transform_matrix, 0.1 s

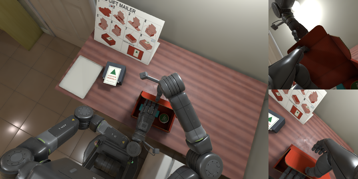R 510 -124 1141, -34 -1 -94, 94 5 -34, 57, tips 15 10 124, 21 82 125, 4 82 125, -13 83 122, -27 85 109. L 449 -131 1024, 80 4 -60, -60 -3 -80, 96, tips 19 38 105, 22 -130 107, 5 -131 108, -12 -131 104, -30 -124 85. Base. Camera 273 -99 1870, 26 12 -96, 44 -90 1
right matrix: -0.046 0.938 -0.344 0.510 0.999 0.045 -0.011 -0.124 0.005 -0.344 -0.939 1.141; gripper: 0.057; thumb: 0.015 0.010 0.124; index: 0.021 0.082 0.125; middle: 0.004 0.082 0.125; ring: -0.013 0.083 0.122; little: -0.027 0.085 0.109
left matrix: 0.047 -0.597 0.801 0.449 -0.999 -0.030 0.036 -0.131 0.003 -0.802 -0.598 1.024; gripper: 0.096; thumb: 0.019 0.038 0.105; index: 0.022 -0.130 0.107; middle: 0.005 -0.131 0.108; ring: -0.012 -0.131 0.104; little: -0.030 -0.124 0.085
base: 0.000 0.000 0.000

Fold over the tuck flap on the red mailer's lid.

right matrix: -0.047 0.937 -0.345 0.505 0.999 0.045 -0.011 -0.124 0.005 -0.345 -0.939 1.139; gripper: 0.059; thumb: 0.014 0.008 0.124; index: 0.021 0.083 0.125; middle: 0.004 0.082 0.126; ring: -0.013 0.082 0.121
left matrix: 0.047 -0.604 0.795 0.450 -0.999 -0.028 0.038 -0.127 -0.001 -0.796 -0.605 1.003; thumb: 0.014 0.045 0.098; index: 0.022 -0.130 0.108; middle: 0.004 -0.133 0.107; ring: -0.012 -0.130 0.104; little: -0.031 -0.125 0.083
